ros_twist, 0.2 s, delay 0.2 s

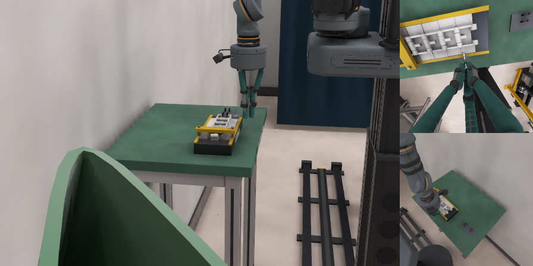R 318 89 62, -1 0 -100, 55 -84 0, 8. Camera 174 1561 490, 18 -93 -31, -98 -19 -1

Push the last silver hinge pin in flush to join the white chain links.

twist: {linear: {x: -0.001, y: 0.000, z: -0.004}, angular: {x: 0.00, y: 0.00, z: 0.00}}
gripper: {position: 0.006}
